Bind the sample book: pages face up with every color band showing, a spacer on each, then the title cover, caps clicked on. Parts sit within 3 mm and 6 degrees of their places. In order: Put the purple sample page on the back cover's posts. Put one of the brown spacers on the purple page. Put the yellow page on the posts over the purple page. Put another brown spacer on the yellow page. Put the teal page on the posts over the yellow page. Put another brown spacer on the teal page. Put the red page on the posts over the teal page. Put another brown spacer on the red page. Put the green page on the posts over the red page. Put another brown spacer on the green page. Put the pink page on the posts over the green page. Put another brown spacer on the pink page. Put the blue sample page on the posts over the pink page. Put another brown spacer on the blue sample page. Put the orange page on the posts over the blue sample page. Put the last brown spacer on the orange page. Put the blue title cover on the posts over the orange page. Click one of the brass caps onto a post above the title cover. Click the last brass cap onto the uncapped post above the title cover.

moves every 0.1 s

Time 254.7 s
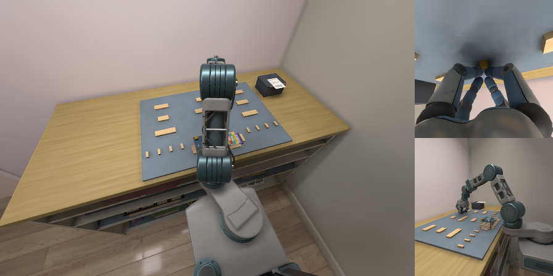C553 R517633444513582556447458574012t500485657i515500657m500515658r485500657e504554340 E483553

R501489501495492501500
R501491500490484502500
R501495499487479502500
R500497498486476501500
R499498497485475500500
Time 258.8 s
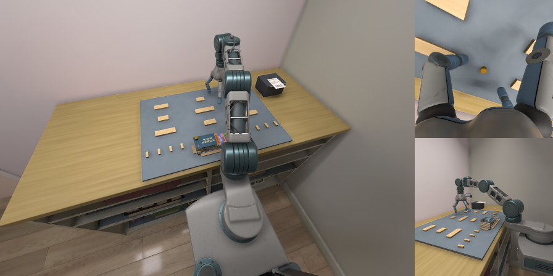C553 R516629439500600501400500506093t500446658i624500638m500558658r376500638e524573368 E483553

Rt500512500m500488500
Rt500512500m500488500
Rt500512500m500488500
Rt500512500m500487500
Rt500512500m500487500
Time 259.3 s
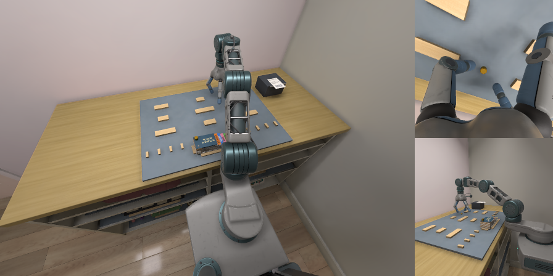C553 R516629439500600501400500506057t500465658i624500638m500541658r376500638e524573368 E483553

Rt500512500m500487500
Rt500512500m500487500
Rt500505500m500487500
Rt500505500m500492500
Rt500508497i499500501m500489496r501500501
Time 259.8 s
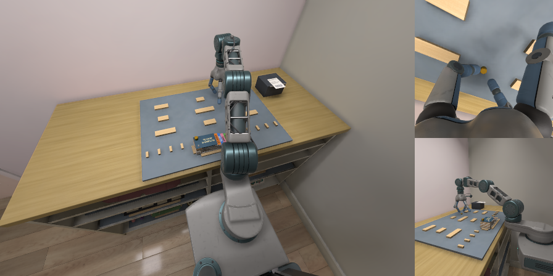C553 R516629439500600501400500506028t500477658i624500638m500524658r376500638e524573368 E483553

Rt500503500i500500499m500496500r500500499
Rt500507497i499500501m500488495r501500501
Rt500497501i501500499m500500501r499500499
R500501500
R500504500t500496502e505503502
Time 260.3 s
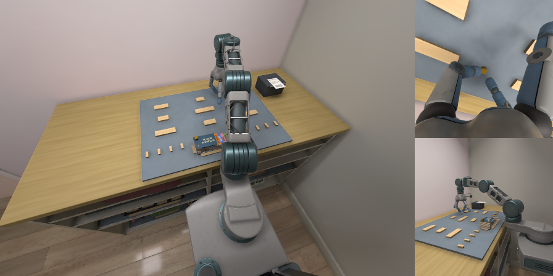C553 R516630439500600500400500506020t500480657i624500638m500519656r376500638e524573368 E483553

R501507501e507506504
R502508501e507507505
R501506500e505504503
Re502501501
hold
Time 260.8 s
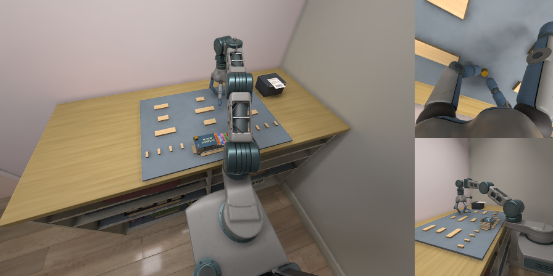C553 R516632439500600500400500506022t500479658i625500638m500520657r376500638e527576370 E483553

hold
R499500500
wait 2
R499503500
R499507500
R499509500
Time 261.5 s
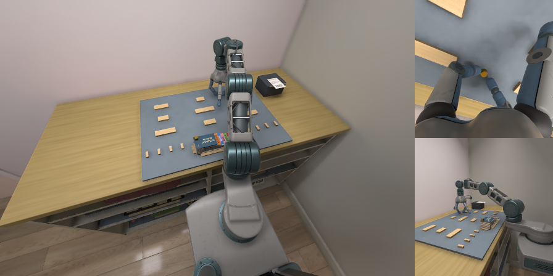C553 R516634439500600500400500506022t500479658i625500638m500520657r376500638e527578371 E483553

R500509500
hold
hold
hold
R500501500t500505500m500496501
hold
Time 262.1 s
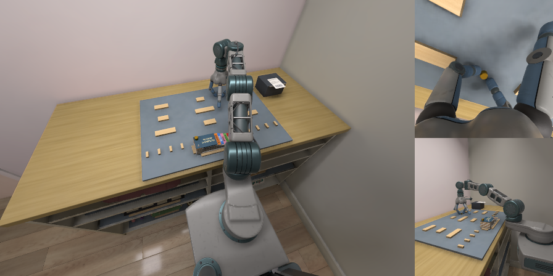C553 R516636439500600501400500506021t500480658i625500638m500520657r376500638e528580372 E483553

Rt500506500m500495500
R499501500t500506500m500494500
Rt500503498i499500501m500496498r501500501
Rt500502498i498500502r502500502
Ri497500503r503500503
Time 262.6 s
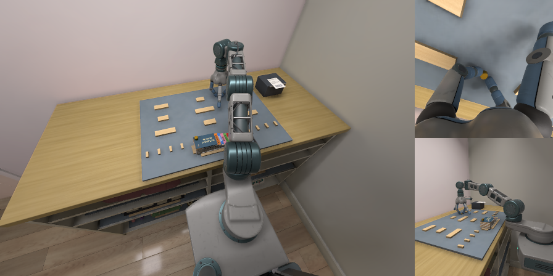C553 R516636439500600501400500506014t500483658i624500638m500516658r376500638e528580372 E483553

hold
hold
R500499500
R500498500
R499493501
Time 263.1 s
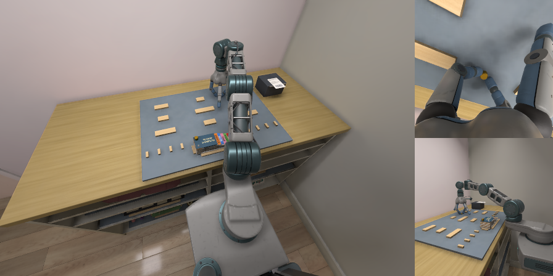C553 R516635439500600500400500506015t500483657i622500640m500517658r379500641e528580372 E483553

R500487500i499500501m500497499r501500501
R499483499
R499480498e486482489
R498480497e485486490
R498480495e488492493
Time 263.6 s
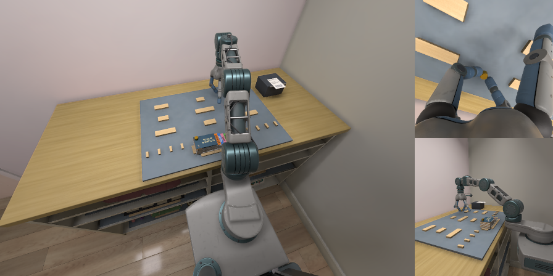C553 R516627438500600500400500506015t500483657i621500641m500517658r380500641e523571367 E483553

R497481493e493493495
R496483491
R496485486
R496488482
R494491478e507479479
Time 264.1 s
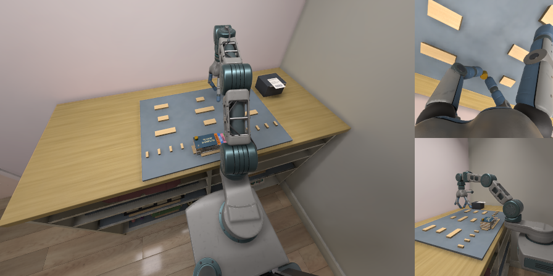C553 R514619432500600501400500506015t500483657i621500641m500517658r380500641e520563360 E483553

R493494474499500500500e511479476
R494497468e510477471
R491499463
R487500457
R487500452
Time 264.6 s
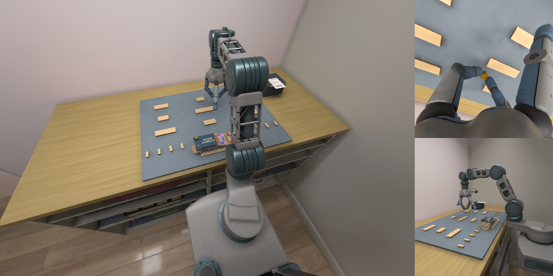C553 R508618412500600501400500506015t500483657i621500641m500517658r380500641e524551343 E483553

R485499444
R483499439
R482500436
R483500435
R483499434
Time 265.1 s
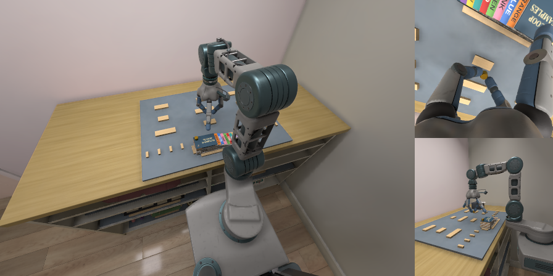C553 R500618379500600501400500506015t500483657i621500641m500517658r380500642e528543316 E483553

R482499434
R482500435
R482500436
R484501440
R486502446
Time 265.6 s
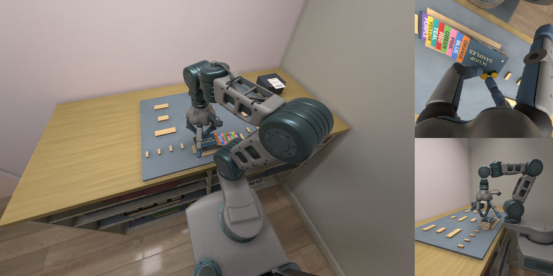C553 R491619346500600501400500506015t500483657i621500641m500517658r380500642e538548293 E483553

R489503461e518511491
R493504476
R497504489
hold
hold
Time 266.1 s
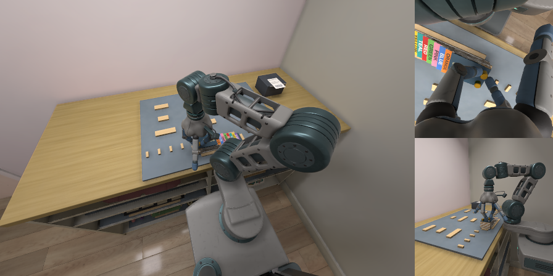C553 R488620337500600500400500506015t500483657i621500641m500517658r380500642e544552291 E483553

hold
R500499500
hold
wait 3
R499501500
R499504500
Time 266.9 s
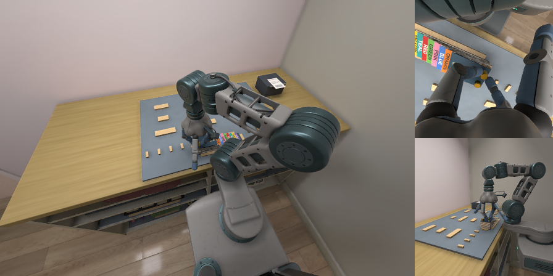C553 R488620337500600500400500506015t500483657i621500641m500517658r380500642e543552291 E483553

R500506500
R500504500
hold
hold
R500500500
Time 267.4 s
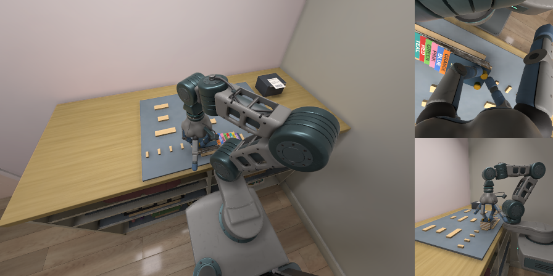C553 R488622337500600500400500506015t500483657i621500641m500517658r380500642e543552291 E483553

hold
hold
R500501500t500504498m500492496
R500502500i499500501r501500501
Rt500501500m500498499
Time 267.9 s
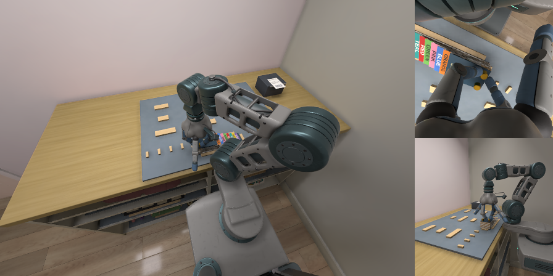C553 R488622337500600500400500506014t500483657i620500641m500516657r380500642e543552291 E483553

Rt500499500i501500500m500502500r499500500
Rt500496500m500504500
Rm500504501
Rm500503500
Ri502500498r498500498
R500496500r497500498
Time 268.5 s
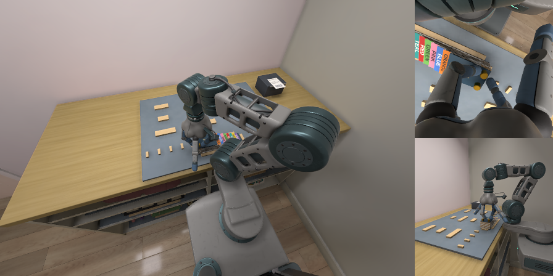C553 R488622337500600500400500506022t500479657i621500641m500520658r379500641e543552291 E483553

R501492500t500505500i503500497m500494500r497500497
R501492500m500495500
R500494500t500505500m500495500
Rt500505500m500494500
Rt500505500
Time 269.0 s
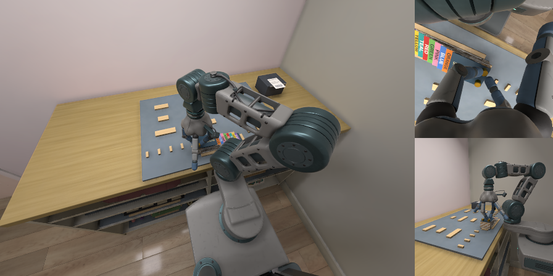C553 R488619337500600500400500506012t500484657i624500638m500516658r376500639e543552290 E483553

R500501500t500505500m500494500
R500503500t500505500m500494500
R500505500t500505500m500494500
R500507500t500502500m500498499
R500509500t500505498i499500501m500493497r501500500
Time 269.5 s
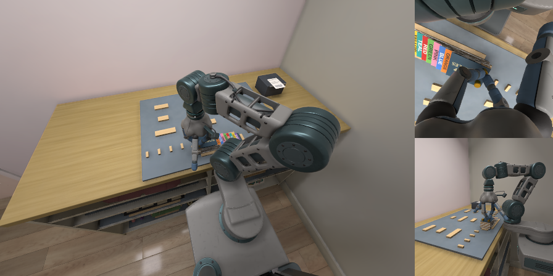C553 R488620337500600500400500506000t500491658i624500638m500509658r376500638e543552291 E483553

R500511500t500508496i496500503m500488494r504500503
R500512500t500510495i493500506m500485492r507500506
R500514500r507500505
R500515500i493500505r507500505
Rt500509495i493500505r507500505
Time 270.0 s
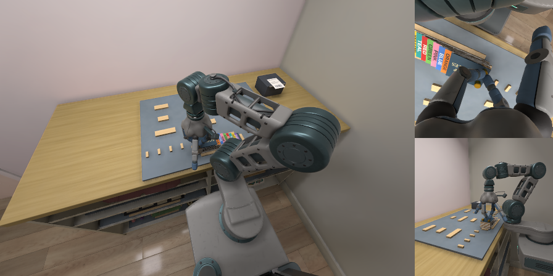C553 R488621337499600501400499506000t500491657i617500644m500509658r384500644e543552291 E483553

Ri493500505r507500505
Ri493500505r507500505
Ri493500505r507500505
Ri493500504r507500504
Ri493500504r507500504
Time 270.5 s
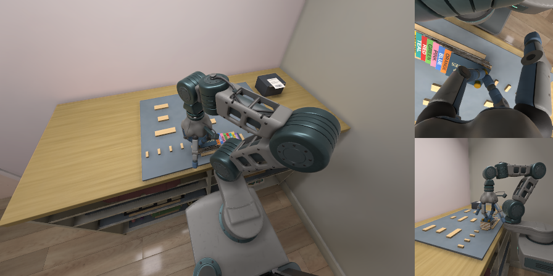C553 R488621337499600501400499506000t500491657i607500651m500508657r394500651e543552291 E483553

Ri494500503r508500504
Ri494500503r507500504
R500513500t500508496i495500502m500488494
R500509500t500507497i496500502m500489495
R500505500i499500500m500491496r499500499
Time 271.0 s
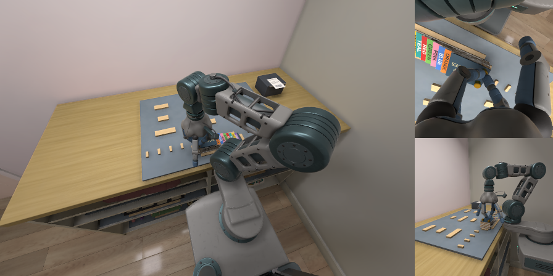C553 R488620337499600500400499506000t500491657i599500655m500508657r402500656e543552291 E483553

R500501500t500506498i503500499r496500498
R500499500t500505498i505500497m500493497r494500497
R500498500t500498499i512500493m500501498r487500492
R500498500t500491499i520500487m500509499r483500489
Rt500488500i518500488m500513500r483500488
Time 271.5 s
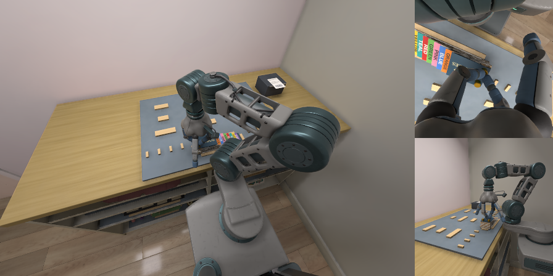C553 R488620337500600500400500506001t500489657i609500649m500509657r391500649e543552291 E483553

Ri513500491r485500489
R500501500i508500493r491500493
R500504500t500499500
R500507500r498500498
R501508500i501500499
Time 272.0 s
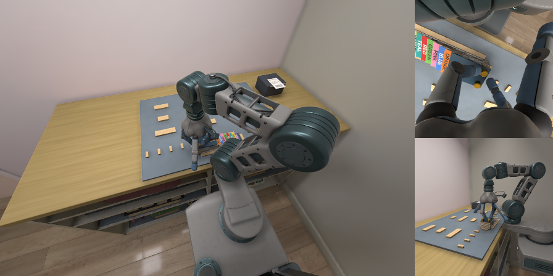C553 R488621337500600500400500506022t500479657i624500638m500521658r376500639e543552291 E483553

R500507500
R500504500
hold
hold
Rt500505500m500494500
hold
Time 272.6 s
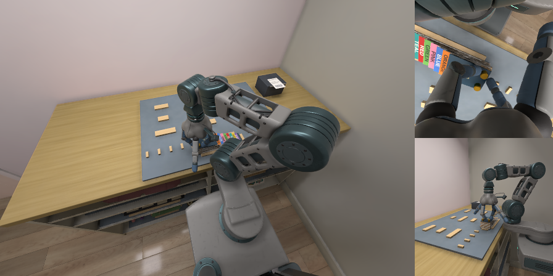C553 R488623337500600500400500506022t500480657i624500638m500521658r376500638e543552291 E483553

Rt500505500
Rt500499500m500494500
Rt500503498i499500501m500495497r502500502
Ri496500504m500494497r506500505
Rt500504498i494500505m500496497r507500506
Rr507500506
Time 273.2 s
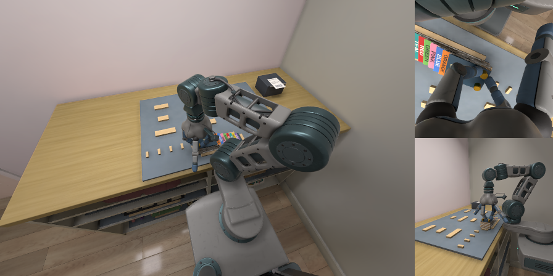C553 R488623337500600500400500506014t500483657i621500641m500516658r380500642e543552291 E483553

R500499500i496500503r507500505
R500498500i495500504r506500504
R500498500t500503499i494500504
hold
R500499500
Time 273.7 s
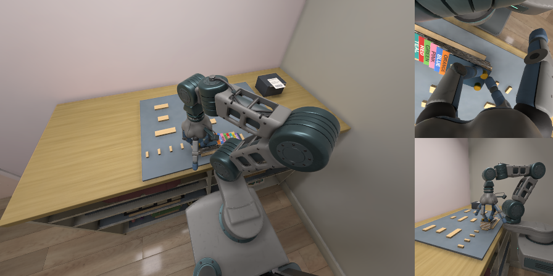C553 R488622337500600500400500506014t500483657i612500647m500516658r388500647e543552291 E483553

hold
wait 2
R500501500
R500502500t500502499m500496498r500500501
Rt500501500m500499500
Rt500499500m500501500r501500500
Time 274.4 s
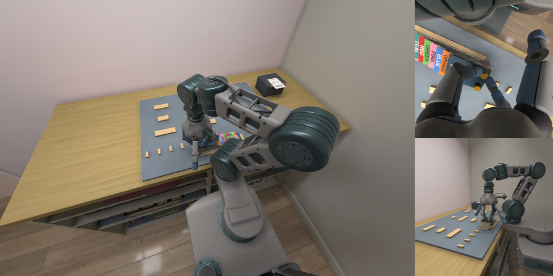C553 R488623337500600500400500506015t500483658i612500647m500517658r388500648e543552291 E483553

Rt500497500m500503500r501500500
Rt500496500m500504500
hold
Rt500499500i505500497r494500496
Ri508500494r491500493
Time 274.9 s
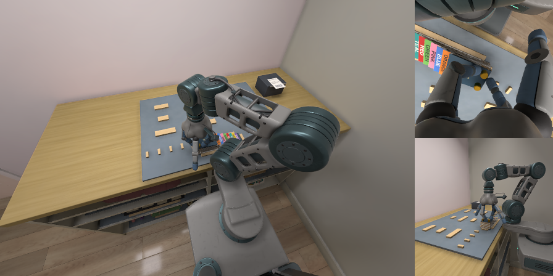C553 R488623337500600500400500506023t500479658i614500646m500520658r386500646e543552291 E483553

R500499500t500495500i509500493m500506500r490500493
R500494500t500483500i507500494m500517499r493500494
R501486500t500482500i505500496m500518499r495500496
R504475501
R508467502i502500498m500507500
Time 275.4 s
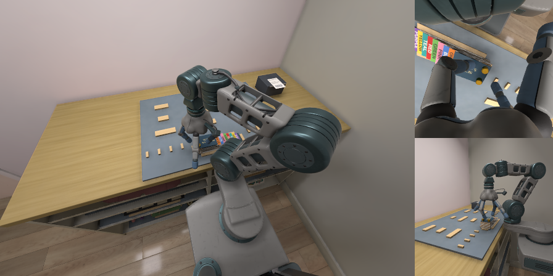C553 R489615337500600500400500506058t500461658i623500639m500538657r377500639e544552290 E483553

R516465504r499500499e506501498
R523468507
R529472509
R529476508
R523483507
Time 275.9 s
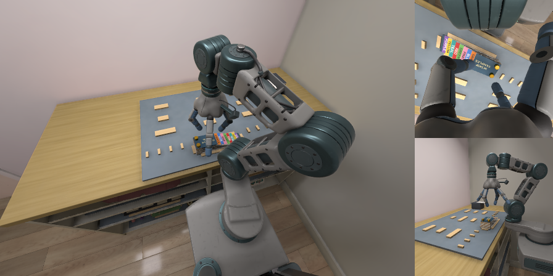C553 R502600341499600500400499506060t500460658i624500638m500539658r376500638e548552288 E483553

R516489505
R508494503
R503498501
hold
hold
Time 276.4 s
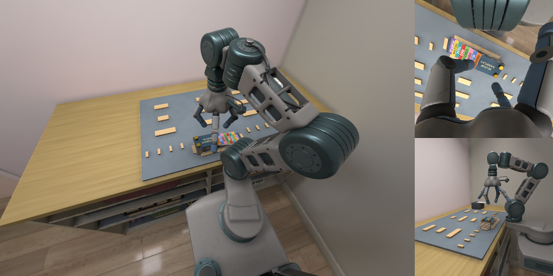C553 R505598342500600500400500506060t500460658i624500638m500539658r376500638e548552287 E483553

hold
hold
hold
hold
hold
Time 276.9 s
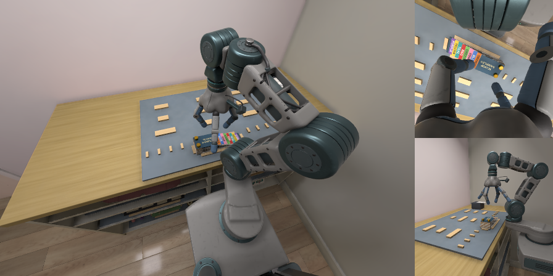C553 R505598342500600500400500506060t500460658i624500638m500539658r376500638e548552287 E483553

done
